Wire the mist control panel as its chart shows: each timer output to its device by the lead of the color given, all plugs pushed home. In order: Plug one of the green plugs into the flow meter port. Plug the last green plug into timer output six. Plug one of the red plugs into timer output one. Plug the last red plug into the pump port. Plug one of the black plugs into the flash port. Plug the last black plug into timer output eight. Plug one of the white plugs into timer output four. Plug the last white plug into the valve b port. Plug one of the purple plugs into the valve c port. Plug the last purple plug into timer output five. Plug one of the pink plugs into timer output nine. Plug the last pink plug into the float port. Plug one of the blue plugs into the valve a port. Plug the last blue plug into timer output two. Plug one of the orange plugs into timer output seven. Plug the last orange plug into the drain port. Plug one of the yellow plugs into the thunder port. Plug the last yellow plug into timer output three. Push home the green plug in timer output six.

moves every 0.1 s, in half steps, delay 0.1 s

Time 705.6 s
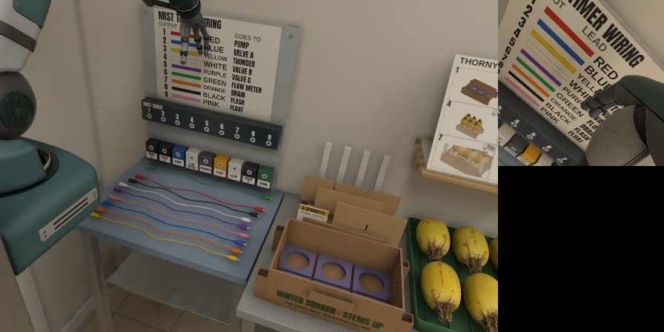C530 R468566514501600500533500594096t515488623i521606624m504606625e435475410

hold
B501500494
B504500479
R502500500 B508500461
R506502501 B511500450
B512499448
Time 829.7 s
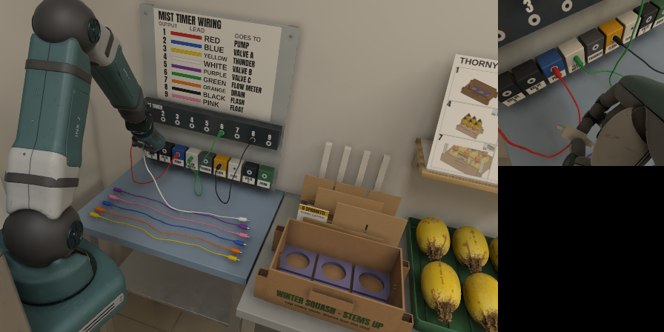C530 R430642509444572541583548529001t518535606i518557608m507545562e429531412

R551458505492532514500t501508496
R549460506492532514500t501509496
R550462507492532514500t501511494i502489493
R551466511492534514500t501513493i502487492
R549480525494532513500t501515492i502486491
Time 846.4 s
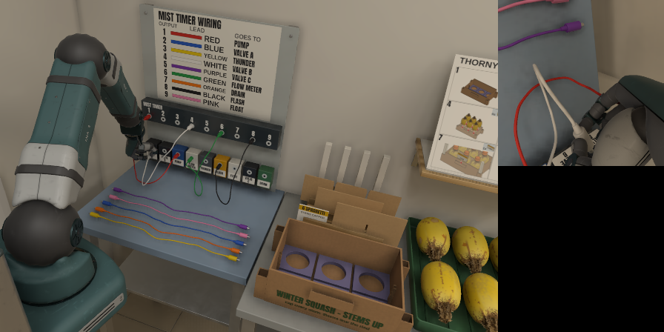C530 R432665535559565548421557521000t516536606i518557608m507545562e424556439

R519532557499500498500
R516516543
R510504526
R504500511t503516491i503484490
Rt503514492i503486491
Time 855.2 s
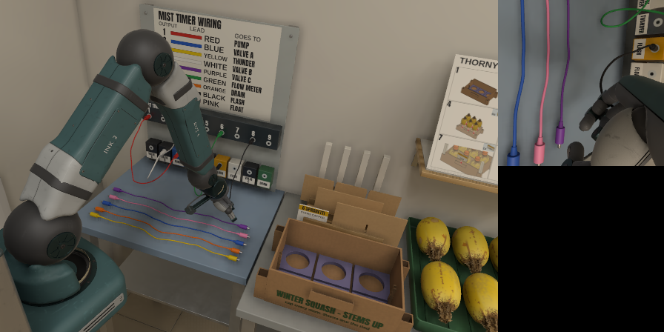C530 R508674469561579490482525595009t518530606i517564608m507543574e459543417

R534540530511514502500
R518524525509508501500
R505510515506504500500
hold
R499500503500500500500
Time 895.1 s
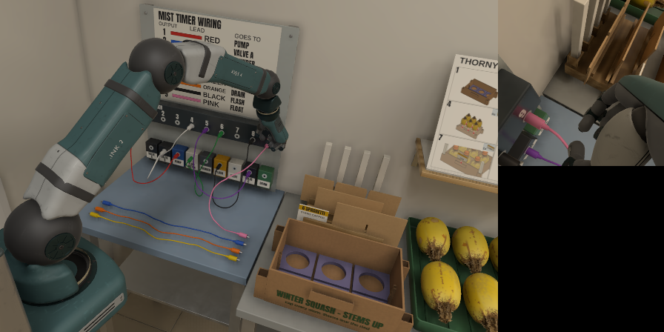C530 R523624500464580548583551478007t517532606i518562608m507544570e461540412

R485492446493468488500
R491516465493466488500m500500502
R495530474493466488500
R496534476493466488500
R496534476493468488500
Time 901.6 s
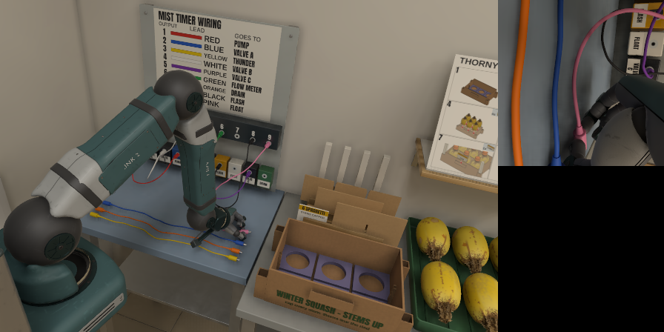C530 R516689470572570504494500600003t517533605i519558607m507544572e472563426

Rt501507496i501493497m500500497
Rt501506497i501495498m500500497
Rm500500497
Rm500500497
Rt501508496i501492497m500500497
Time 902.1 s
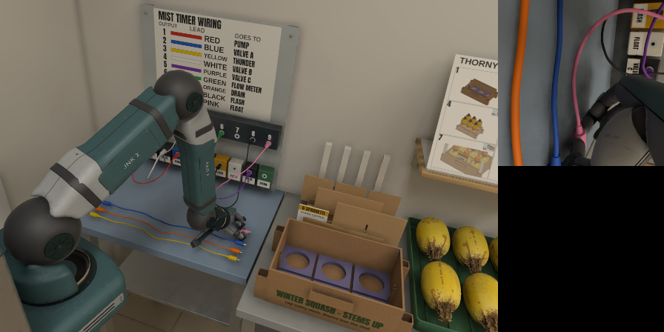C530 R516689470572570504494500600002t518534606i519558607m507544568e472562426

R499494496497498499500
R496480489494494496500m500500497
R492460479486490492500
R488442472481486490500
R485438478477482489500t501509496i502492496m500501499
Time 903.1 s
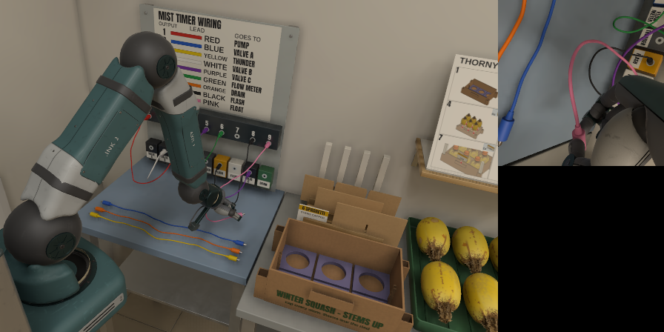C530 R509669467581559507469531590003t518534606i518558608m507545563e461543416

R474468527479472490500
R474468527481472490500
R475468524481472488500t501510494i501491495m500500501
R473468525481470488500t501512494i501489494
R474470527481470490500t501510495i501491495
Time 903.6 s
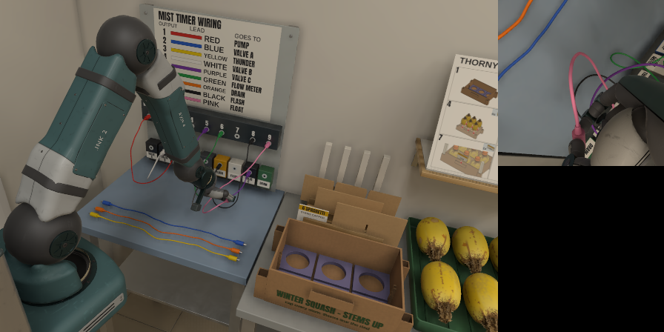C530 R502660475583552520451552570003t518534606i519558608m507545562e453537413

R474470527481470490500
R475468526481470490500
R475466526483470489500t501512493i502489494
R476470528483470489500t502514492i503488493
R478476534483470489500t502516490i503486491
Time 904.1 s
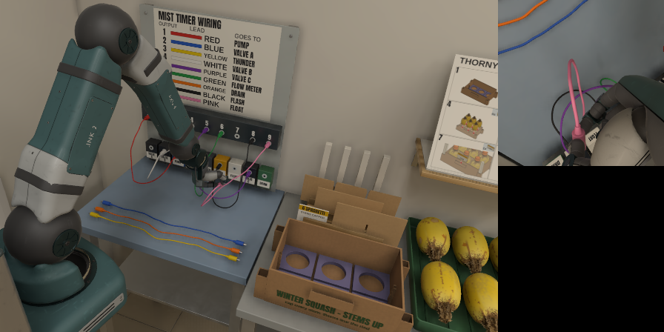C530 R494650483580547537440569541002t518534606i521557608m507545563e445532409

R487492545484472491500t502517490i500485490
R498514565486474492500i497484489
R510538575491480493500
R519552576494486496500t505517490
R521556575497490497500
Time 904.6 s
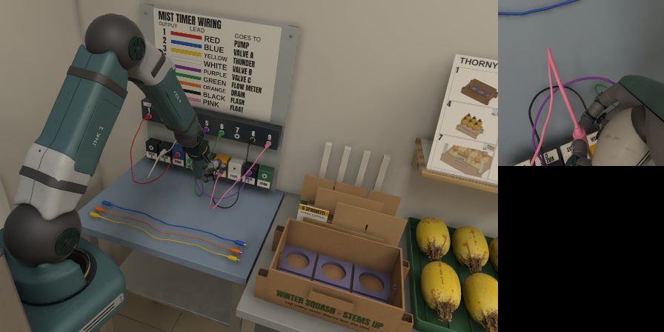C530 R495656501575547548439577520002t516535606i519558609m507545563e448541421

R523558575497492497500
R522554571497494499500
R520546565497494499500
R516532556
R513516542502498499500
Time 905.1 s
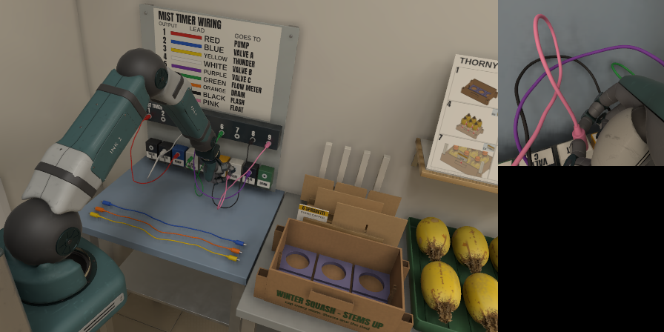C530 R501669519572547550440579514002t517534606i519558609m507545563e453558435

R508504527t503519489i503481487
R502500512t503517491i503483489
Rt502513493i502486492m500501499
Rt502509496i501490495
Rm500500499
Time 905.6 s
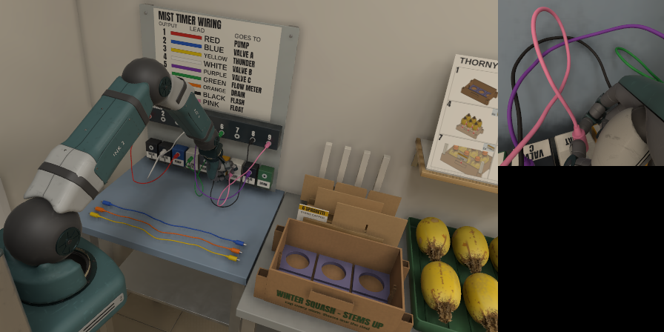C530 R502669523572546551440579514003t516534607i518558609m507546562e454561436

R503498501496496499500
R509498507489492498500t502510495
R512498510489492500500
R508500510494496500500
R505498507
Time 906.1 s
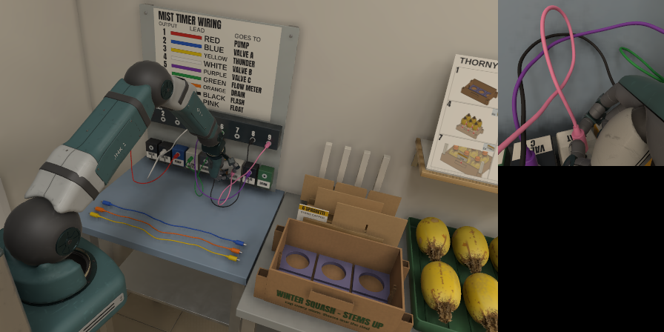C530 R504669525570549551440580506003t517534607i518557609m507545562e455563437

R503498508
R503500508
hold
R499498504t501512494i502489493m500500501
R498498505500498500500t502513493i503487492
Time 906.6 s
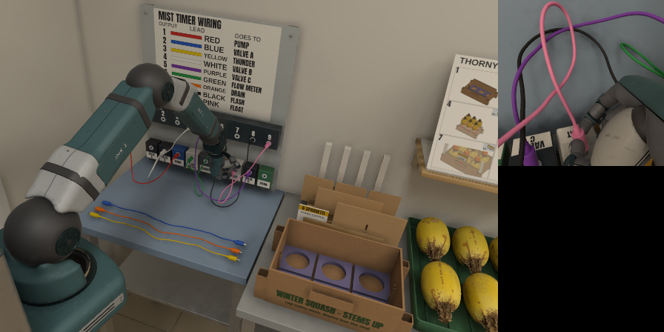C530 R504669526570550551440580505003t517534607i518557609m507545562e455564438

R496500506t502515492i503485491
R496500506t502517490i504484489
R496498506t502519489i504483488
Rt501520488i504482487
Ri504482488
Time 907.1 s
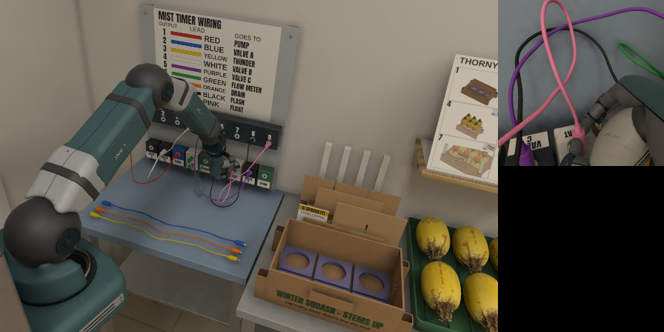C530 R503669527570550552440580505003t520534607i518557608m507545563e455564438

hold
hold
R498498507
R499496509
R500496513
R500496517502498499500
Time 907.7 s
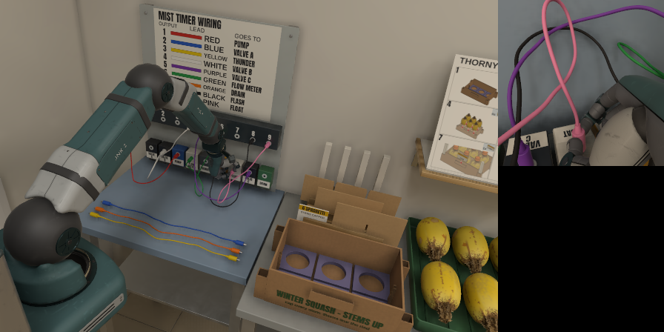C530 R503669527570550551440579505002t520534607i519557608m507545563e454564438

R502496518
R505496519
R505496519
hold
hold
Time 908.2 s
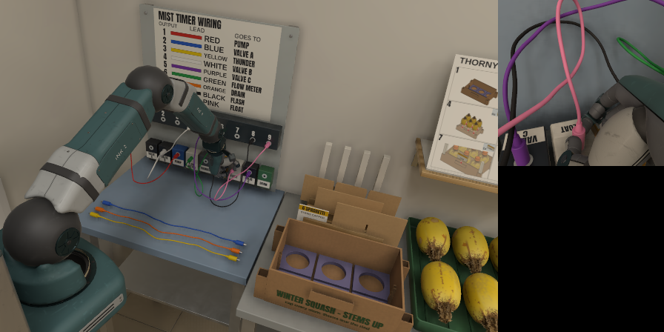C530 R503669529569550552440580504002t522534607i519557608m507545563e454566439

hold
hold
hold
hold
hold
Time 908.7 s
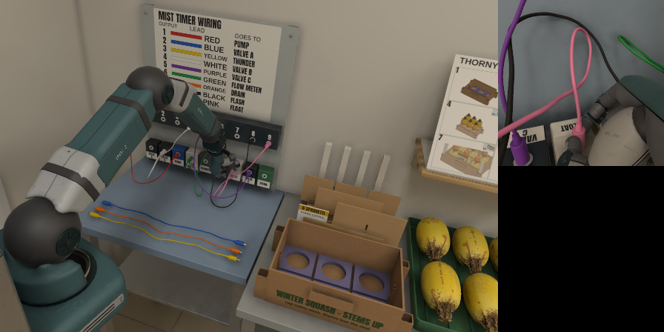C530 R503669529569550552440580504002t522534607i519557608m507545563e454566439

hold
hold
hold
hold
hold
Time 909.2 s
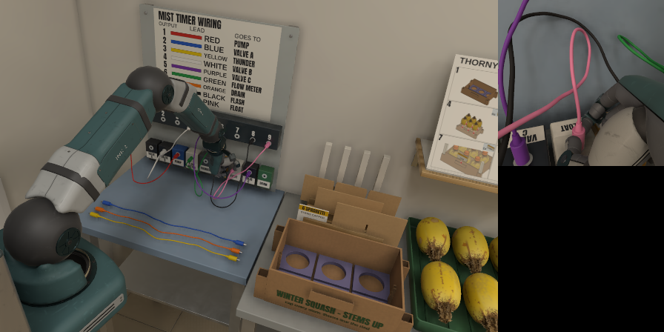C530 R503669529569550552440580504002t522534607i519557608m507545563e454566439

hold
R501496504
R499496498t499519489
R499498498500500500500t498514492i503488492m500500502
Rt497505498i501498497m500498507
Rt496497500i500505499m499499510
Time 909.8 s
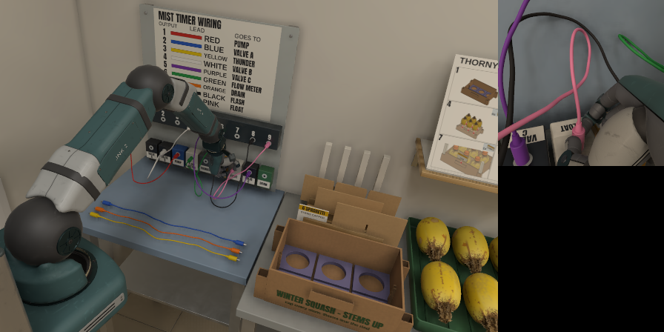C530 R503669529569550552440580504002t522534607i518557608m507545564e454565439

Rt495496501i499506500
Rt496496500i499505500m500500506
R499500496t498498499m500501504
R496500482t500500499i500501500m500501504
R491498469i500499500m500501503
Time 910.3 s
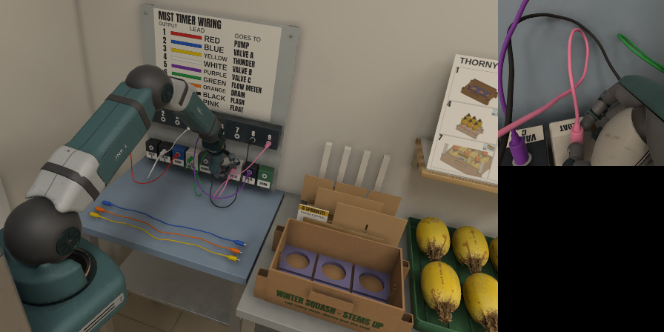C530 R503669528569550552440580504008t517530607i518564608m506543574e454564438

R484492461
R479486459m499500500
R485472452m500500498
R495460446500504500500
R503452439500506500500
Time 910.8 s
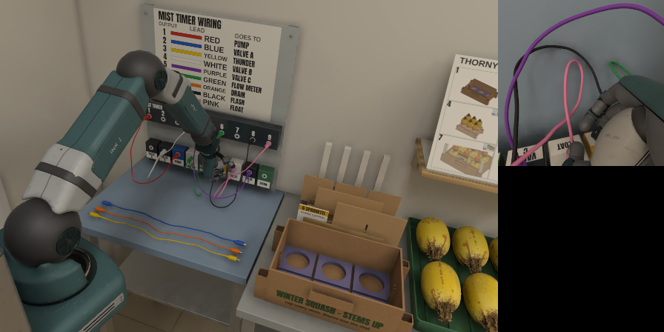C530 R498665518570549552440580505008t517531607i518563608m506544576e452555433

R506448436501508502500t500499500i500502500
R498444430502514506500
R489442428505520507500i500501500
R485446424508524510500t500499500
R487456424510528511500
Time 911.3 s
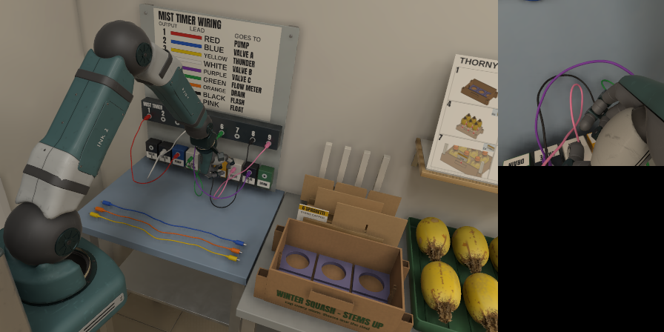C530 R497651500573550546439578513009t517530606i518564608m506544575e448539418

R494478430511532513500
R502500440511532513500
R509518450510532511500
R515528454510532511500
R518534457510532511500
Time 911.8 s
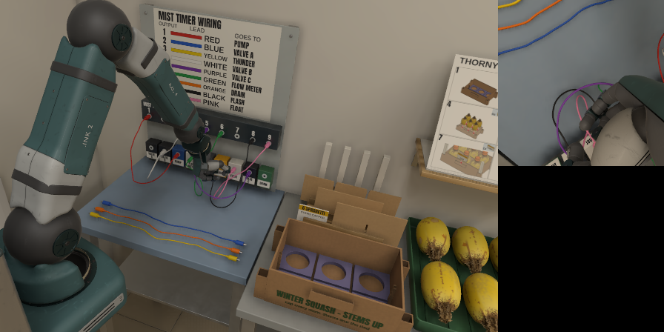C530 R496647482579554530438568539010t517530606i518564608m506544575e445531407

R518536457510532511500
R517534458510532511500
R517534458512532510500
R517534458512532510500
R517534458512532510500
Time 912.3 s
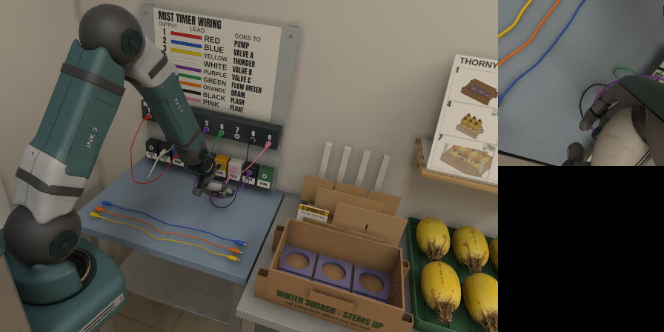C530 R500656469579560512447556564010t517530606i518564608m506544575e449532407

R515534458512530510500
R517532458512530510500
R517532458512530510500
R517532460514532510500
R518532462514532510500
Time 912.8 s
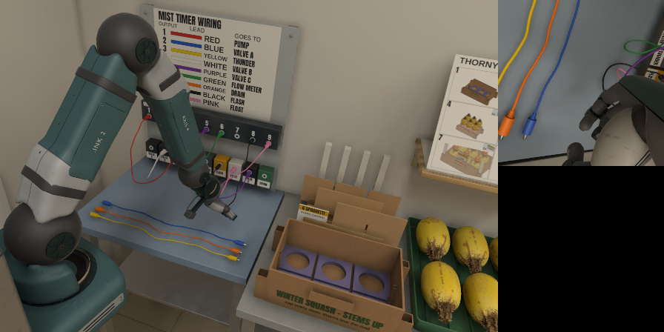C530 R505667456573568495467541585010t517530606i518564608m506544575e457536409

R517534466514530510500
R518534479514528510500
R519534493514528510500
R519536510517526511500
R518536525516522509500
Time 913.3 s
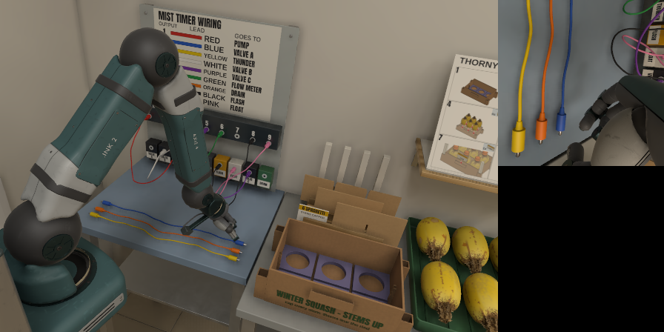C530 R509676450564576486487528595010t517530606i518564608m506544575e463541411

R514528527512516509500
R508518521508510505500
R502508512
hold
hold
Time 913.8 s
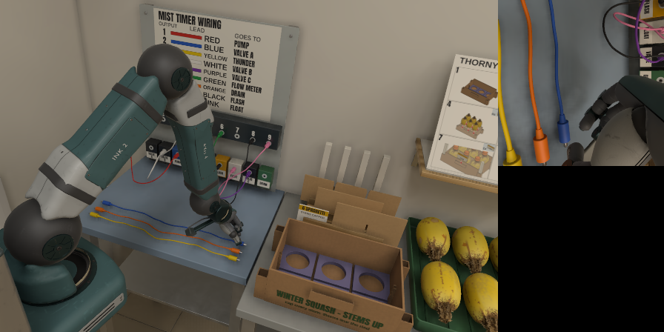C530 R512682456557581486499518598010t517530606i518564608m506544575e468548416

hold
R500510506
R502522510
R503528508
R502526506
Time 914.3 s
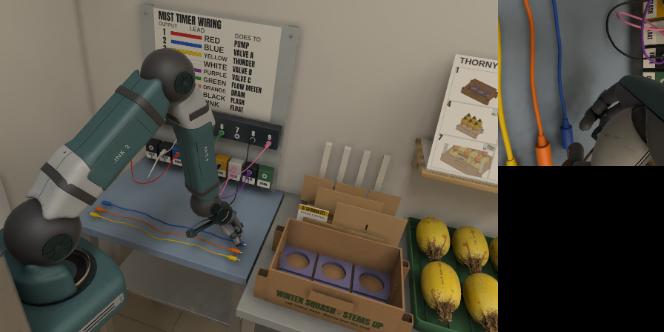C530 R512685457557581486499517598010t517530606i518564608m506544575e469550418

R500516506503498497500
R502508510504496492500
R502504510506498494500
R503502508509500495500
R502502506511502494500
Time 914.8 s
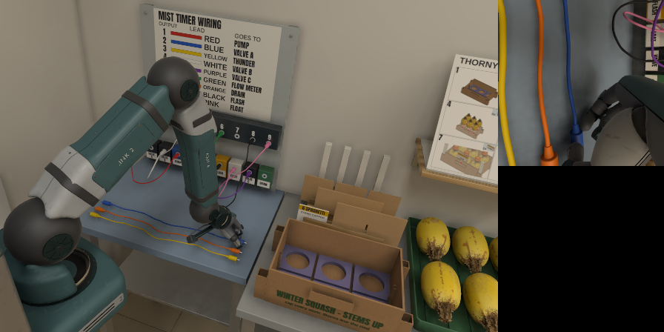C530 R513689460561579491498513599009t517530606i518564608m506544575e471555421

R502502506511504496500
R502502506511504496500
R501502504511504496500
R501502504511504496500
R501502504509502497500
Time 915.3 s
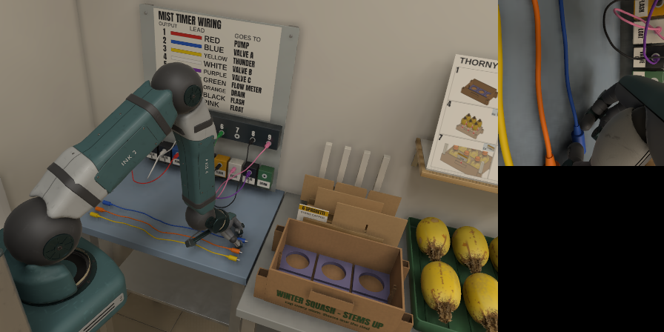C530 R513689461563577496502503600009t517530606i518564608m506544575e472558422

hold
Ri499501500
hold
Rt500505500i500495500
Ri501495500
Ri501495500
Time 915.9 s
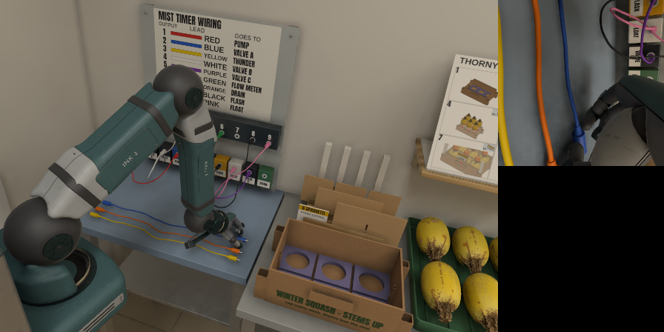C530 R513689462564577498503500600006t517532606i518562608m506544574e472559423

Ri501495500
Rt500500499i500497499
R502502499500500500500t501507495i501492495m500500497
Rt502514491i502487491
R500500500t502512493i502490494m500500497
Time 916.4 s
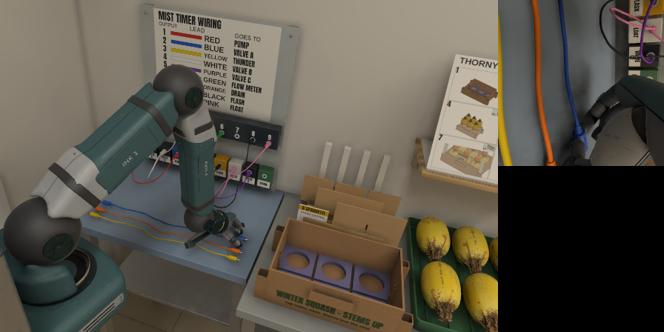C530 R513689462564577498503500600003t517533606i518558607m506544574e472559423

Rt502510496i499491497m500500497
Rt503511496i497490496m500500497
Rt503513493i500487493m500500497
Rt503515491i501486492m500500497
Rt503517490i498485490m500500497
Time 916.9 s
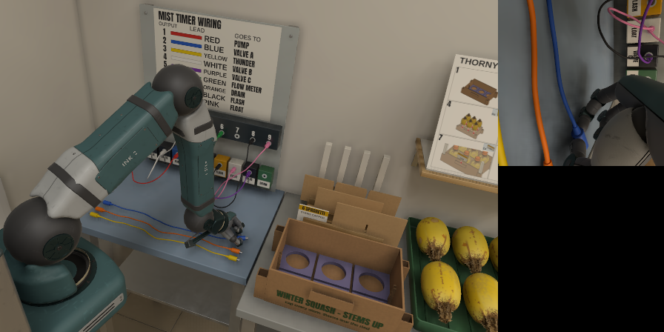C530 R514688462564577499503499600001t517535605i524557607m506544568e472559423

Ri499485491m500500497
R504500499t504515491i502486491m500500497
R501484497t504517490i502484490
R501462497497498499500t504516491i503486491m500501498
R501434496496498499500t502512494i502490494m500501498
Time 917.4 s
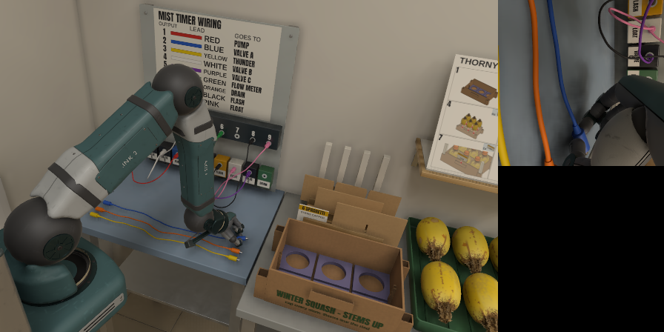C530 R513686462564577498502500600002t518534606i518558608m506544564e471555421

R500414494494498500500t501507496i501494497
R497404492494498500500t501508495i502493496
R498402494494496500500
R500402494494496500500t501511494i502491495
R500404494494498500500t501512493i501489494
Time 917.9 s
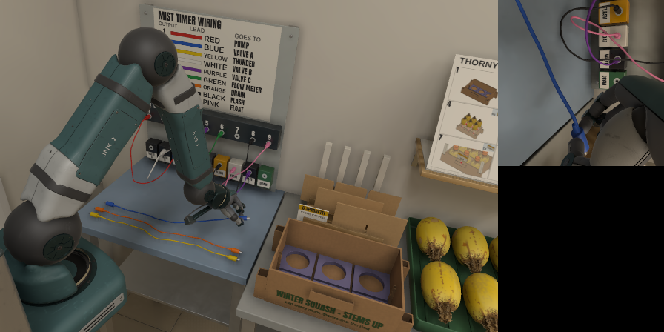C530 R513662460565576496499506600002t519534606i520558607m506545562e457535406

R498402494494496500500t501514492i501488493
R492404496494494500500t501516491i502486492m500500501
R473414508491488499500t501517490i503485491
R451430522489482500500i503485490
R428462535489474500500t502519489i502483489
